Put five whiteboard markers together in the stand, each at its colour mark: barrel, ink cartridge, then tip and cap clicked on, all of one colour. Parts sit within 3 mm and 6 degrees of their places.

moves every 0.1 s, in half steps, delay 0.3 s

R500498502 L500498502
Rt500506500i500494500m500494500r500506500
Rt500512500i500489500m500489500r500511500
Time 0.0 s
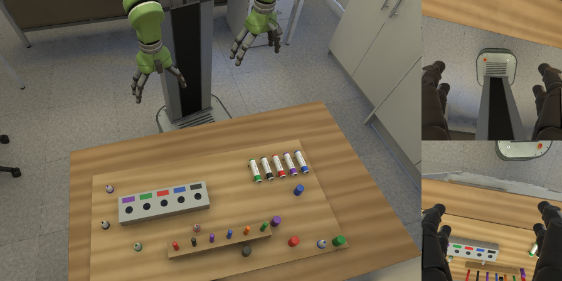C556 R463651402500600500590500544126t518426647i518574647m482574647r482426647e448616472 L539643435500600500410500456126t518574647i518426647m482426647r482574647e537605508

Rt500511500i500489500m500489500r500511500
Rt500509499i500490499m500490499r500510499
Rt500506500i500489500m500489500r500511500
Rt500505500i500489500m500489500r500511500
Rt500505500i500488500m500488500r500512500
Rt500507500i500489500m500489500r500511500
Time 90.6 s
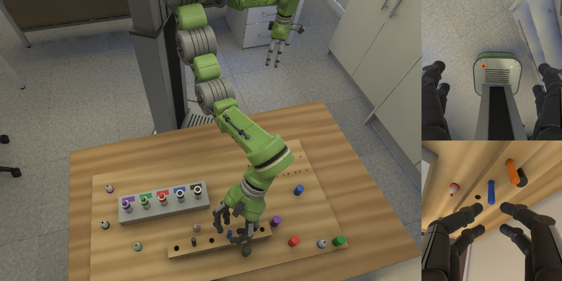C556 R515674301474590465579500439023t518480647i518520647m482520647r482481646e506646390 L572688492500600500473500404126t518574647i518426647m482426647r482574647e516649539

R490528491
R495526497t500503500i500497500m500497500r500501501
R498516502t500506500i500495500m500495500r500504501
Ri500495500m500495500
R499496504t500506500i500495500m500495500r500506500
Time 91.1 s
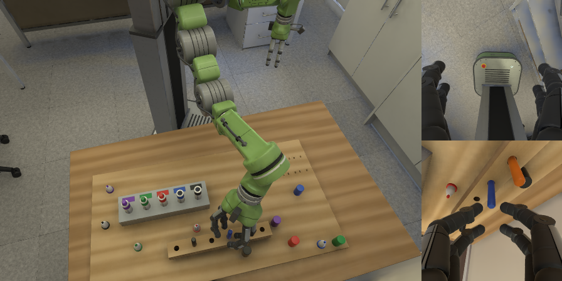C556 R514680299474590465579500439022t518481647i518519647m482519647r482481646e505647390 L573688492500600500473500404126t518574647i518426647m482426647r482574647e516649539

Rt500505500i500495500m500495500r500506500
Ri500495500m500495500
R498494502t500504498i500494498m500495498r500505498
R498480502t500508496i500488494m500491495r500510495
R500462502t500510495i500485493m500488494r500513494
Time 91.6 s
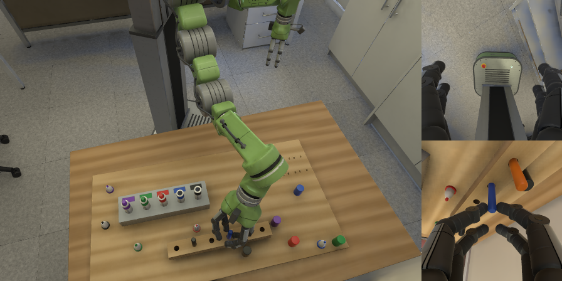C556 R514680299474590465579500439009t518488647i518514647m482512647r482489647e505648390 L573688492500600500473500404126t518574647i518426647m482426647r482574647e516649539

R499444504t500511495i500485493m500490495r500510495
R496434507500498500500t500512495i500483493m500490496r500511495
R481426520500494500500m500490496
R463426537500488500500
R446434555502484500500
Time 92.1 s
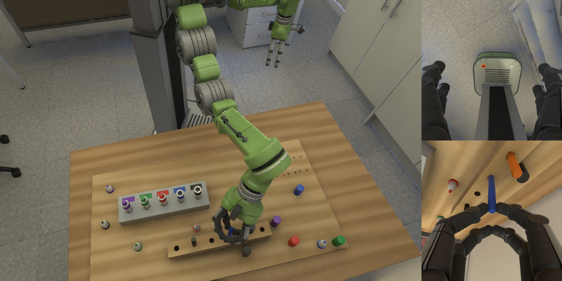C556 R514671299474590465580499439007t518489646i518512646m482506644r482495644e505644388 L573688492500600500473500404126t518574647i518426647m482426647r482574647e516649539

R433444569502482500500
R425458577502482500500
R422470581502482500500
R425484577504482501500
R431494570504484501500
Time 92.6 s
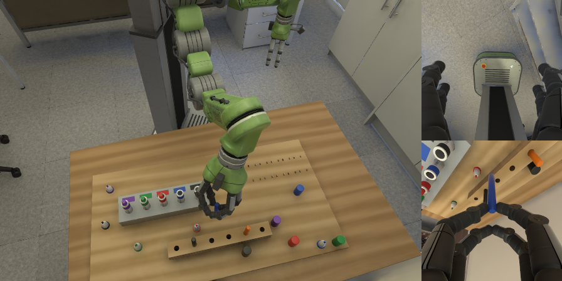C556 R500655313480590461587499451007t518490646i518513646m482506644r482495644e497646396 L573688492500600500473500404126t518574647i518426647m482426647r482574647e516649539

R447506553
R465514535502496500500
R484514517
hold
hold
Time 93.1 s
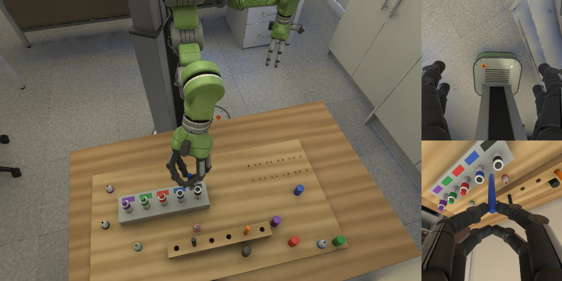C556 R486654328484590460592499461007t518490646i518513646m482506644r482495644e488650409 L572688492500600500473500404126t518574647i518426647m482426647r482574647e517649539

hold
R484498496
R470498487e490494491
R467502484e487490495 Le500500500
R472506487500500502500e490492498 Le500502500
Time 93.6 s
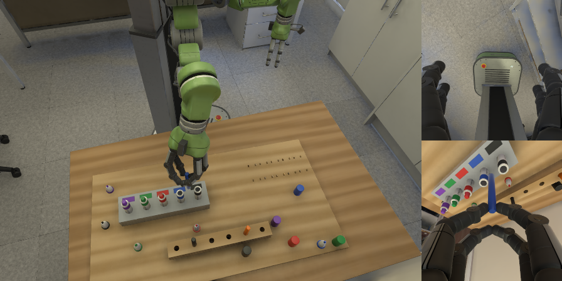C556 R484655328484591461592500462007t518490646i518513646m482506644r482495644e487651409 L573688492500600500473500404126t518574647i518426647m482426647r482574647e517649539

R483510494
R494512501500500500500
R499518504
R499528504
R500542502
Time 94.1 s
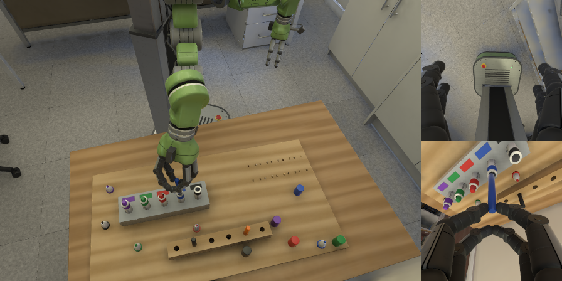C556 R479658325483591461592501462007t518490646i518513646m482506644r482495644e485650409 L573688492500600500473500404126t518574647i518426647m482426647r482574647e517650539

R500552502
R500558502
R499556504
R497546503
R497532503
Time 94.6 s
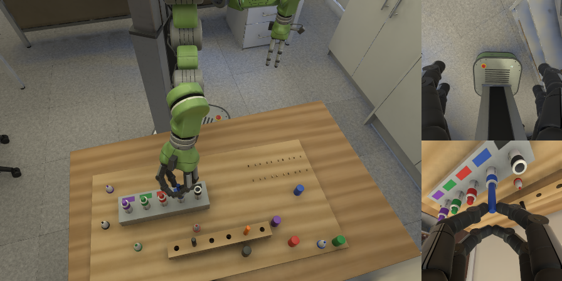C556 R479669325483591461592501462007t518490646i518513646m482506644r482495644e485658412 L573688492500600500473500404126t518574647i518426647m482426647r482574647e517650539

R500514502
hold
hold
hold
R498500502t500506498i500491497m500495498r500505498
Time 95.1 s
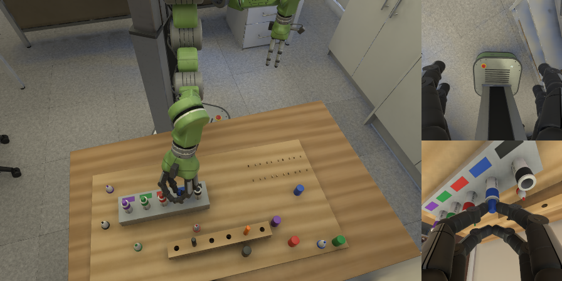C556 R479676325483591461592500462007t518490646i518512646m482506644r482495644e485661414 L573688492500600500473500404126t518574647i518426647m482426647r482574647e517650539

R498498502t500501500i500499500m500499500r500501500
Rt500499500i500501500m500501500r500499500
R500496502t500499500i500502500m500502500r500499500
R500482502t500498499i500502499m500502499r500498499
R500468498t500498500i500502500m500503500r500497500
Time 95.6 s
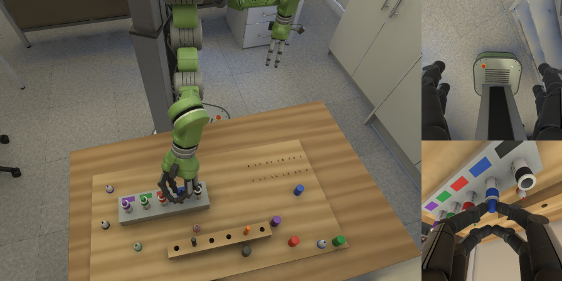C556 R479676325483591461592500462010t518488647i518514647m482507645r482493645e485661414 L573688492500600500473500404126t518574647i518426647m482426647r482574647e517650539

R509462479498496500500t500493500i500507500m500508501r500490501
R518468455498492500500t500494500i500505500m500509502r500490502
R530480425498490502500i500503500m500508502r500492502
R538492406500488502500r500496501
R541504403498488500500
